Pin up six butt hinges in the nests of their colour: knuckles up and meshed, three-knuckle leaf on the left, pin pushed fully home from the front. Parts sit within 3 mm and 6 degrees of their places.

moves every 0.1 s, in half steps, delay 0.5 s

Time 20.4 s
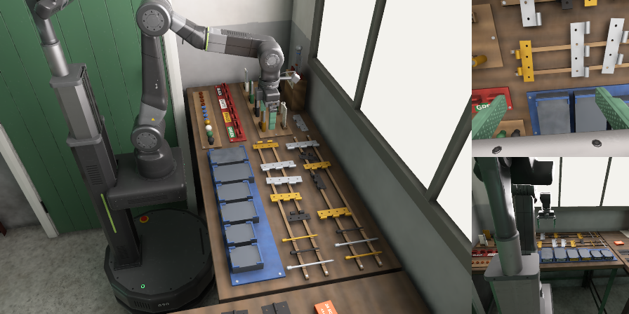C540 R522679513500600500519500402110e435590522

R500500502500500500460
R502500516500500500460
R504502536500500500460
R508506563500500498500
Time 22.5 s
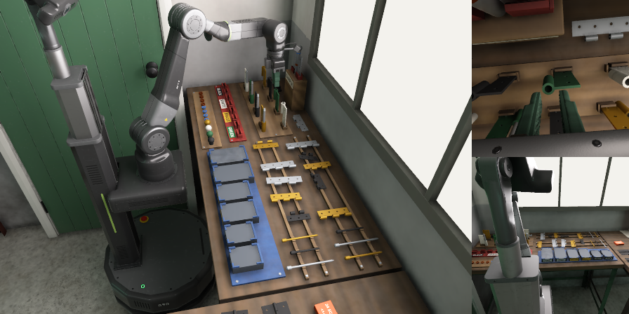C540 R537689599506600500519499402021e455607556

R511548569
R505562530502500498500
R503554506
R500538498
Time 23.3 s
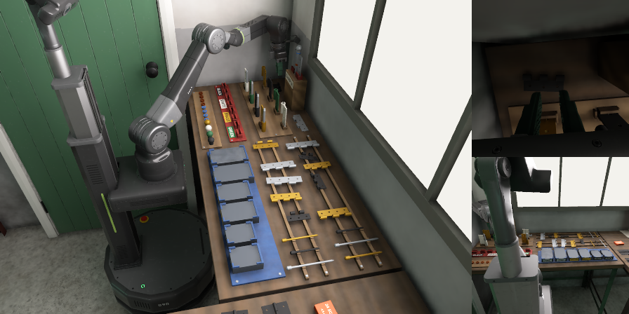C540 R545701645509600501519499402021e468634586

hold
R498496496
hold
R498496496
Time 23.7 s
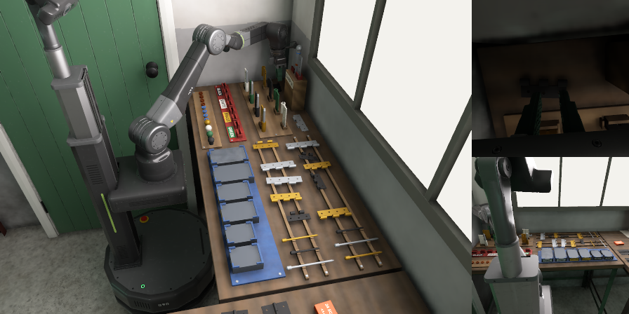C540 R545708645510600501519500402021e469635586

hold
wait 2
R502508502501504506500
R505520506499508512500
R507536511498514520500
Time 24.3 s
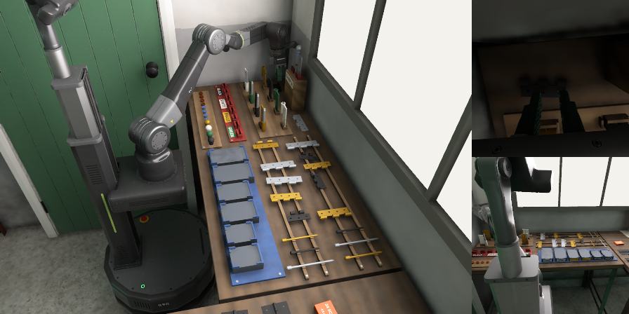C540 R545708645510600501519500402021e468634586

R508542515498516524500
R505540508498510516500
R498532500499504506500
R496520498
R498516498
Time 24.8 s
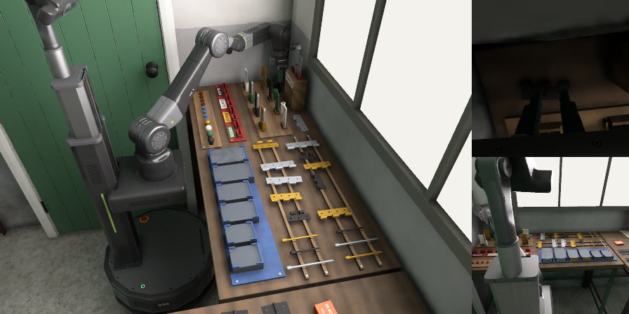C540 R546711646503600501515500401021e471638588

R498508498
hold
hold
R500498498500500500479
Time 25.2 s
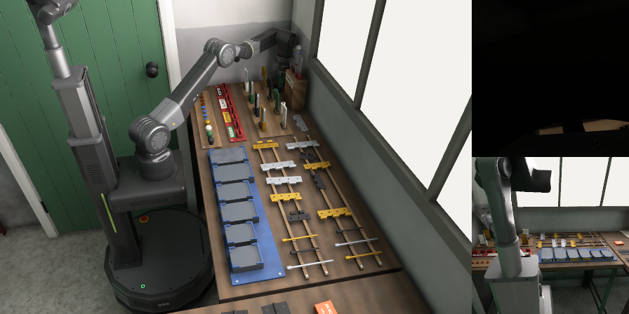C540 R547720648493600499508500400021e477650592

hold
hold
hold
hold
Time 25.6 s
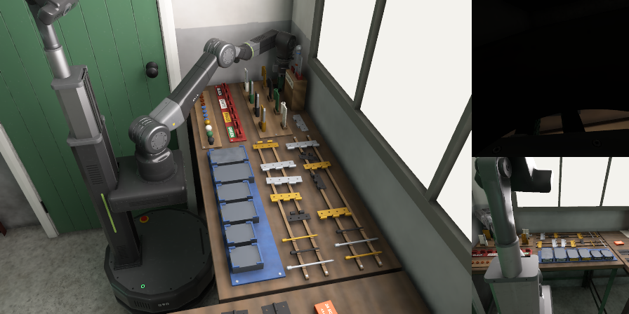C540 R546722648493600499508500400021e477651592

hold
R498488496
R498472496
R496448496
R492424497
R481404496
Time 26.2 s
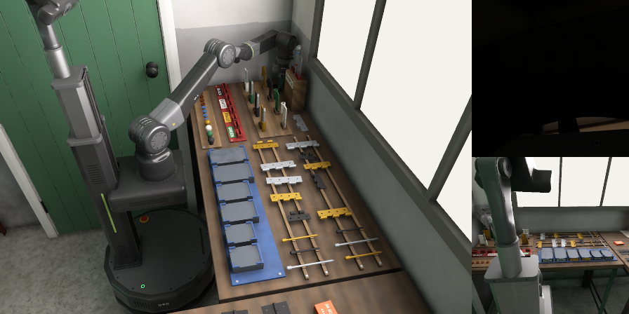C540 R547722648493600499508500400014e478651592

R471394491
R465400471500504500500
R464416441500512500500
R466442407500520500500
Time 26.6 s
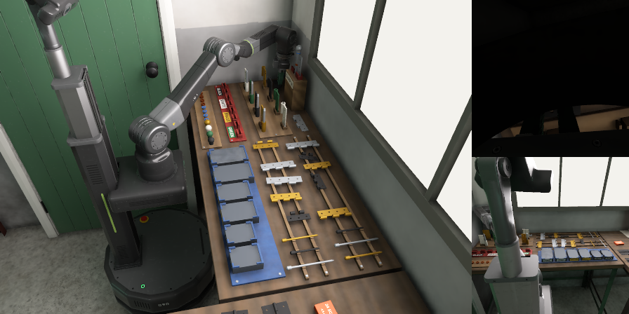C540 R546714648493600499508500400014e477650591

R470472380500528502500
R473492368500532502500
R474498366500532500500
R472500366500530500500
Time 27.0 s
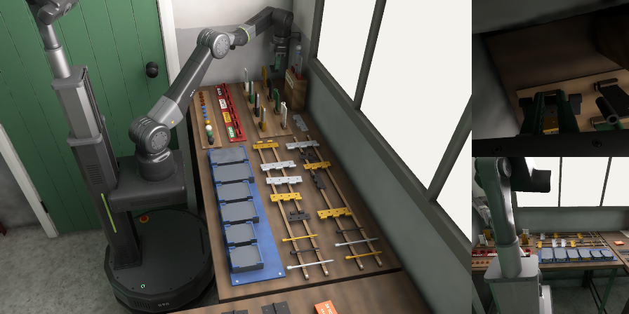C540 R540693644493600500505500400014e472639588

R472500366498530500500
R474498366498530500500
R474498366500530500500
R474498366500532500500
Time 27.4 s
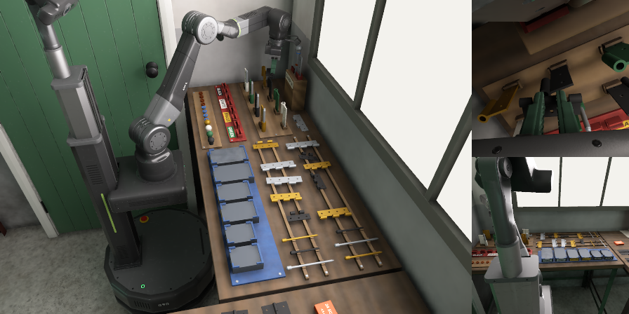C540 R534687618493600502484501401014e462617569

R474498366498532500500
R475498368498530502500
R475498368498530502500
R476498366498532500500
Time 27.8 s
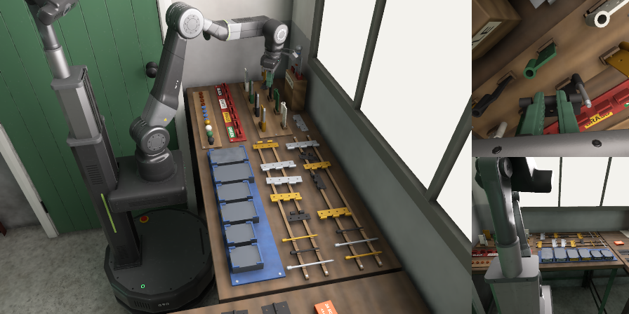C540 R528688588494600503461501408014e453604550

R476498366498532500500
R476498366498530500500
R476498366498530500500
R476498368500530500500
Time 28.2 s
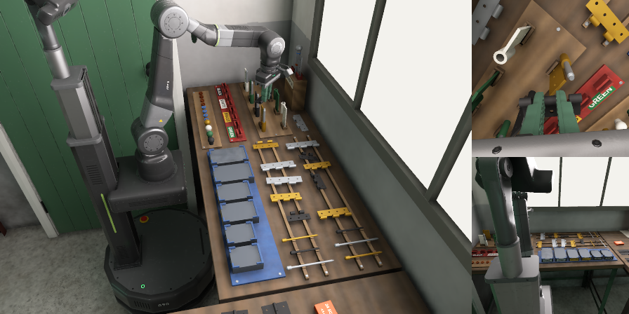C540 R523688559494600505440501420014e443597536

R476498368500530500500
R476500366498530500500
R476500366496532500500
R478498366498532500500
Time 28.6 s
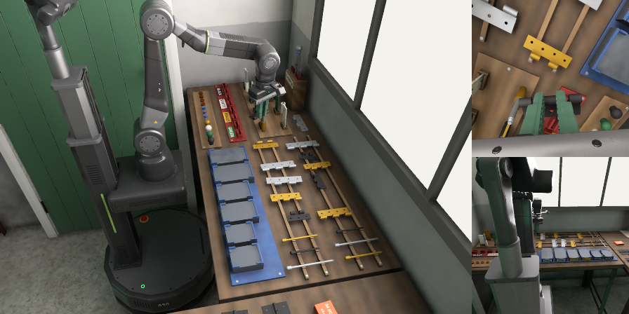C540 R518688529496600506423500436014e435594526

R478498367498530500500
R480506383498526502500
R485520411498520502500
R495532446498512500500
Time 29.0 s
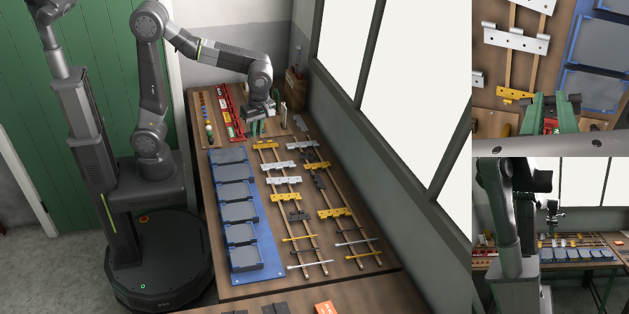C540 R512688500497600508410501456014e432593520

R500540478
R500544496
R500544502
R500540502
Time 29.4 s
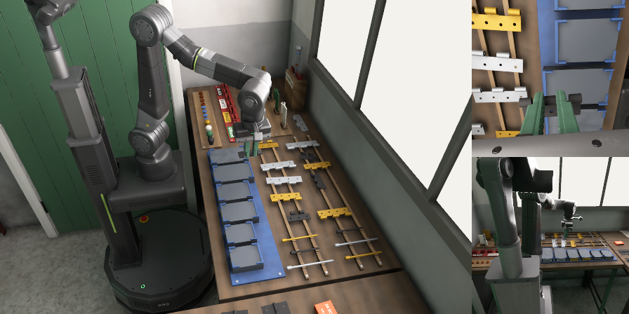C540 R507689473498600508403500477014e434594513

R500534502
R498524500
hold
R498500502
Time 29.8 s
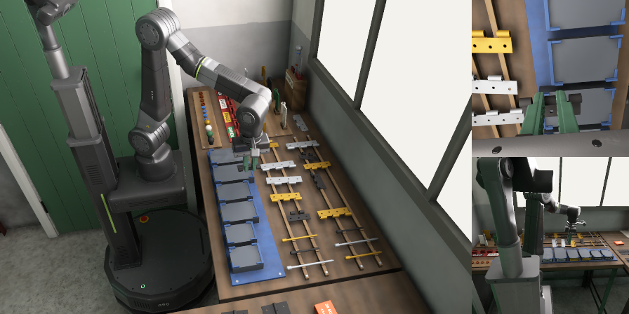C540 R507698468498600507402500480014e439596510

hold
hold
hold
hold
